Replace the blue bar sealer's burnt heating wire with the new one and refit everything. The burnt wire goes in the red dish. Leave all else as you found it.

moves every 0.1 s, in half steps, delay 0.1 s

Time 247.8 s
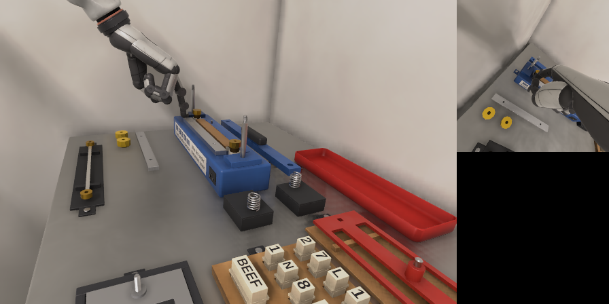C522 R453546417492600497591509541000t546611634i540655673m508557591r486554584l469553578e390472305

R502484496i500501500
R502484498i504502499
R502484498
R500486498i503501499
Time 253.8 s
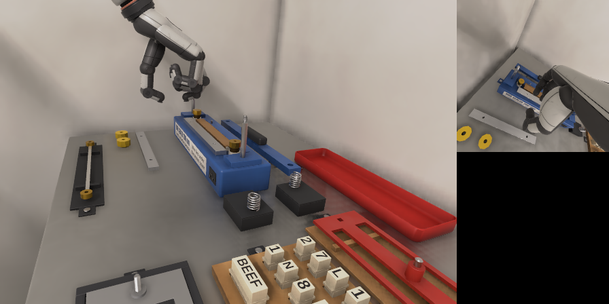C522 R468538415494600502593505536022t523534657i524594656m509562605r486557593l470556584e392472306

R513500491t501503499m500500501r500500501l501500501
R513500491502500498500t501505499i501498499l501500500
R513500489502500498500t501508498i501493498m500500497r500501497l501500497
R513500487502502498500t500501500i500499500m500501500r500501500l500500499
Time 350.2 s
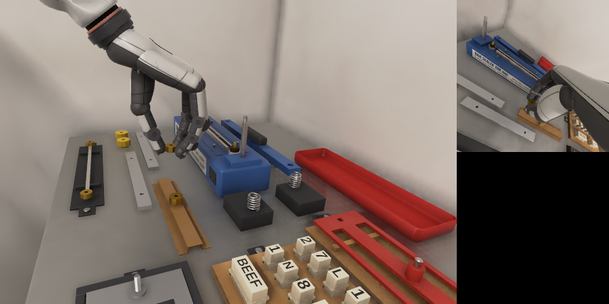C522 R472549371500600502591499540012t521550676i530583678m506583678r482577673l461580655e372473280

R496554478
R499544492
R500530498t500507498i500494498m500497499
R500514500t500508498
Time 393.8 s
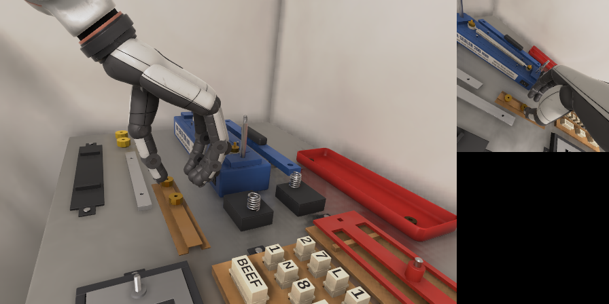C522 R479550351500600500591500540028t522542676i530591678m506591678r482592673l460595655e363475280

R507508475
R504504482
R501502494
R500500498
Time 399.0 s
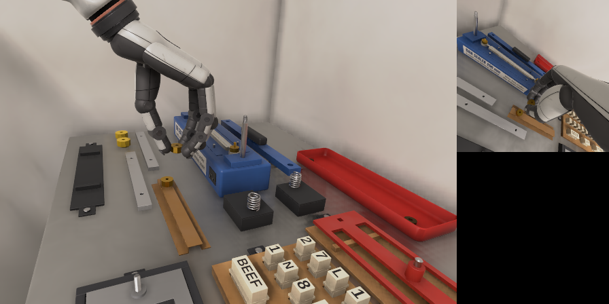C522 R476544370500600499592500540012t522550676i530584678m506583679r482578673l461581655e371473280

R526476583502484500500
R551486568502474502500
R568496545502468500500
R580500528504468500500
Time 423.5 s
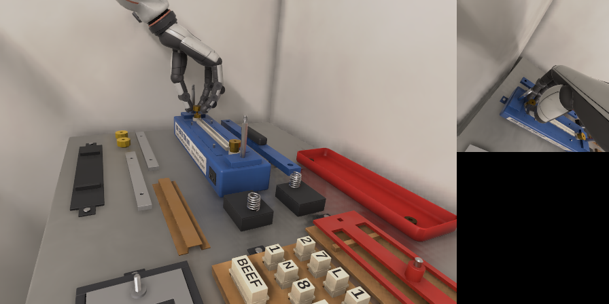C522 R478543434500600500592500539012t522550676i530583678m505584678r482579673l461582655e401478324

R498506498
R498502498
hold
hold
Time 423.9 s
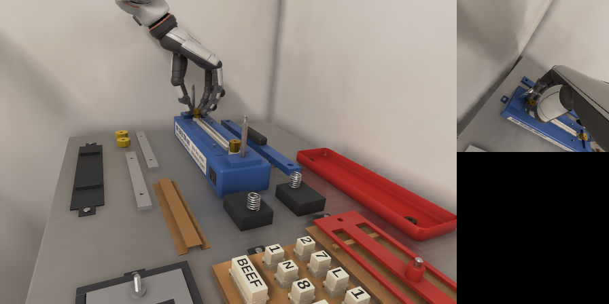C522 R478545434500600500592500539012t521550676i530583678m506585678r482579673l461582655e401478324

Rt500507498i500495498m501498499
Rt500502500i500498500m500499500
R500498496t500499500i500501500m500501500r500501500l500501500
Rt500499500i500501500m500501500r500502500l500502500
Rt500498500i500502500m500502500r500503500l500503500
Rt500498500i500502500m500503500r500503500l500503500
Rt500496500i500504500m500505500r500504500l500504500
Rm500503500
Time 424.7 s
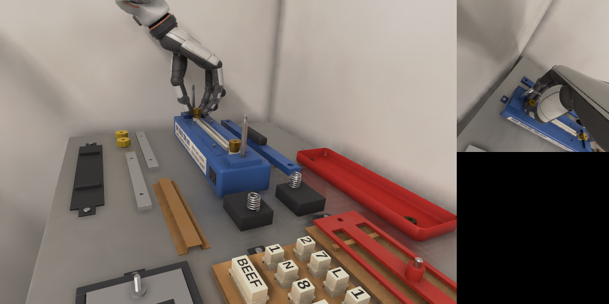C522 R478545434500600500592500539018t521547676i530585678m505587678r482582673l461585655e401478324

Ri500504500r500506500l500506500
Rt500498500r500507500l500507500
hold
hold
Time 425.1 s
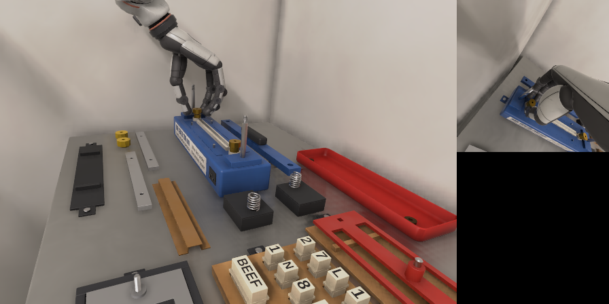C522 R478545434500600500592500539024t521544676i530590678m505590678r482588673l461591655e401478324

hold
hold
R502498500
R512498519
R515498534
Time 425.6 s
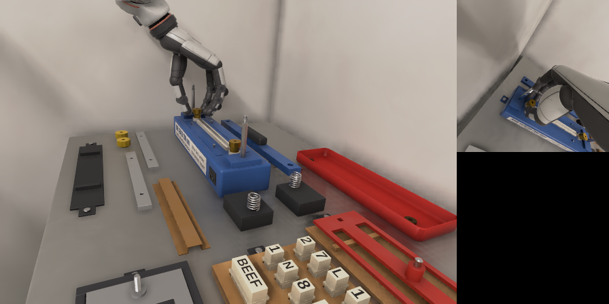C522 R478545434500600500592500539026t521543676i530590678m505590678r482591673l461594655e402478325

R482500518
R451498483
R470494439
R517496415
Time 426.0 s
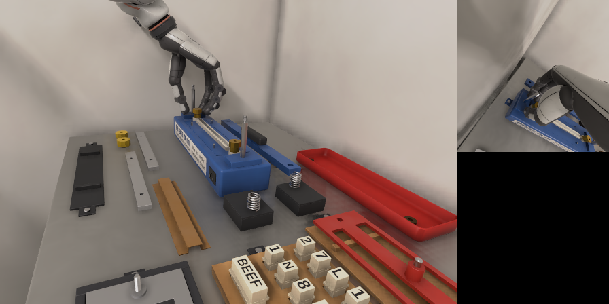C522 R475545438500600500592500539028t521542676i530590678m505593679r482591673l460594655e401479326

R551500449m501490497
R564502501i498488498
R529502555i499496499m501500500
R483502573i500499499m500501500
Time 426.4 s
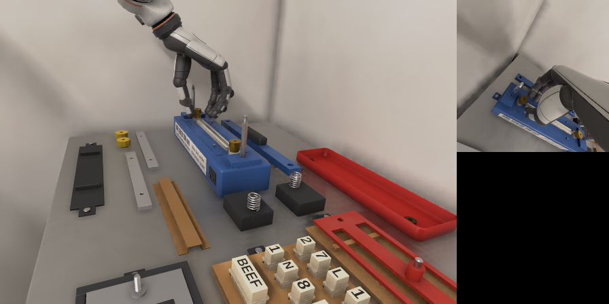C522 R483545429500600501592500539026t521543676i530590678m506589678r482591673l461594655e402477322

R443498544i500501500
R436498498t512511499
R470496441t503504500
R517496415
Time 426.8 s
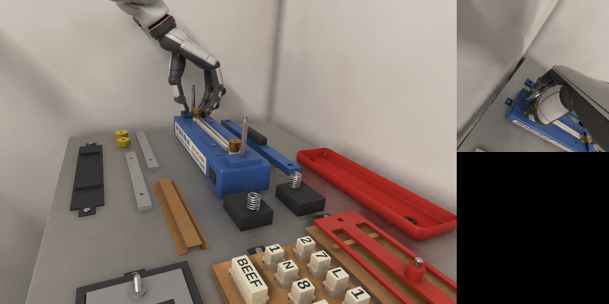C522 R475545438500600500592500539028t521542676i530590678m506593678r482591673l461594655e401479326

R551500451t499500500m500490497
R562502500i498489498
R529500553m500499500
R483500573i500499500m500501501
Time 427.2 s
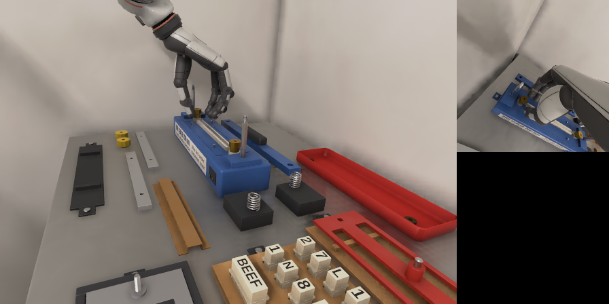C522 R483545429500600501592500539025t522543676i530590678m506590677r482591673l461594655e402477322

R443498544
R434498499t512511499i500501500
R470496443
R517496415t500501500m500497499
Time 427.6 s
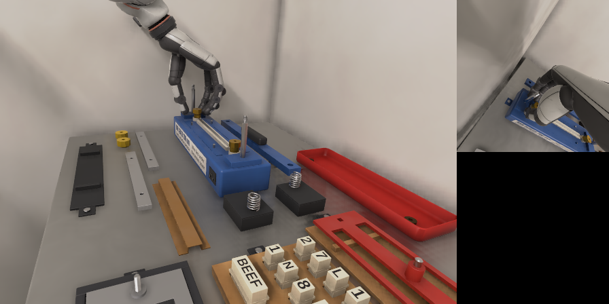C522 R475545438500600500592500539028t521542676i530590678m506593679r482591673l461594655e401479326

R551500449m500490497
R562502500i499489498
R529500553m500499499
R483500571i500499500m500501500
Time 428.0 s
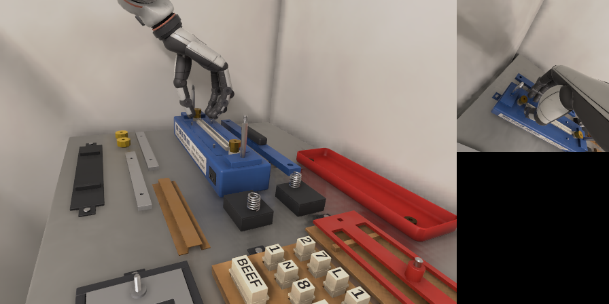C522 R483545429500600501592500539026t522543676i530591678m506590678r482591673l461594655e402477322

R443498542
R434498499t512511499i500501500
R470496443
R517496415t501501500
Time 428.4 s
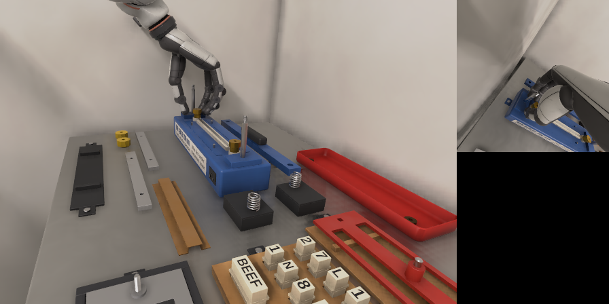C522 R475545438500600500592500539028t521542677i530590678m506593679r482591673l461594655e401479326

R552500447t499500500m500490497
R562502502i498489498
R529500555m500499500
R483500573t499499500i500499500
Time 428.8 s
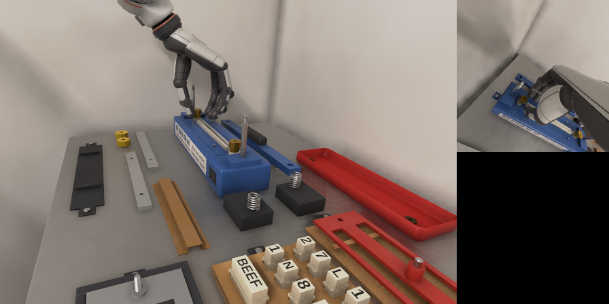C522 R483545429500600501592500539025t522543676i530590678m506590678r482591673l461594655e402477322

R443498544m500501500
R434498501t512511499i500501500
R470496443
R517498415t501501500
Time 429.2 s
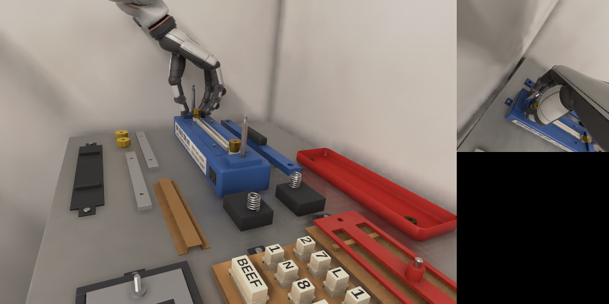C522 R475546438500600500592500539029t521542676i530590678m506593679r482591673l461594655e401479326

R551500449m500490497
R562500500i499489498
R529500553t499500500m500499500
R483500573i500499500
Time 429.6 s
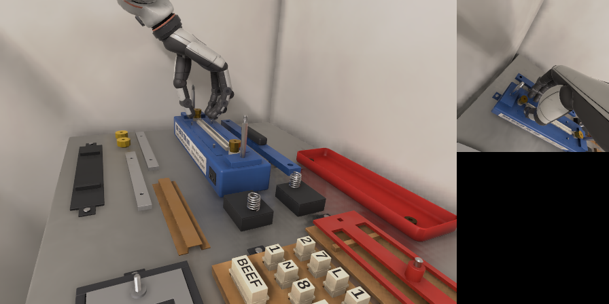C522 R483545429500600501592500539026t522543676i530590678m506590677r482591673l461594655e402477322

R443498544t506503500i500501500m500501501
R434498499t512511499
R472498441
R517498415t501501500m500497499
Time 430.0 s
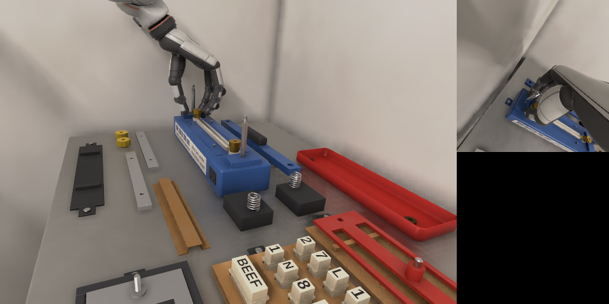C522 R475546438500600500592500539028t521542677i530590678m506593679r482591673l461594655e401479326

R552500447t499500500m500490496
R561500494t498499500i499489498m500497499
R527500513
R488500503i500499500m500501500
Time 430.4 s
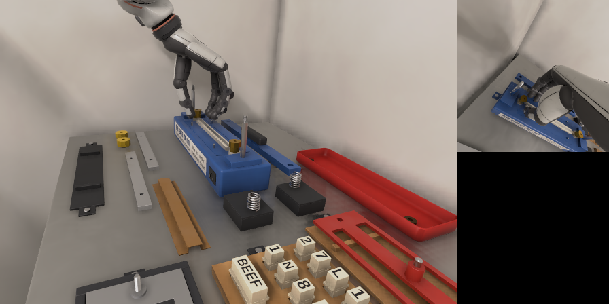C522 R483545429500600501592500539026t522543676i530591678m506590677r482591673l461594655e402477321

R478494496m500501500
hold
R500500496i500501500
hold
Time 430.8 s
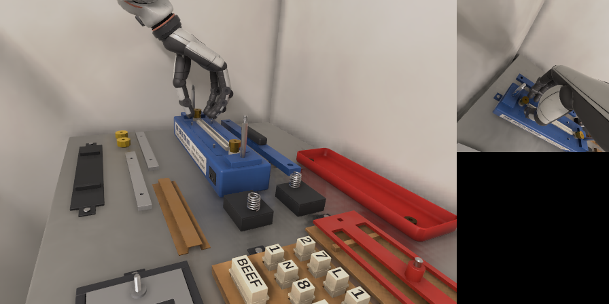C522 R481545429500600500592500539026t521543676i530589678m506590677r482591673l461594655e401477321

hold
hold
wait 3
R516498502
R527500511
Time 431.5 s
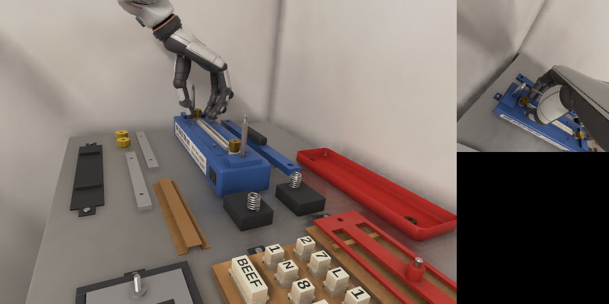C522 R481546429500600500592500539026t521543676i530590678m506590678r482591673l461594655e401477321

R506500541
R473498564
R441496544t507503500
R434496501t513512499
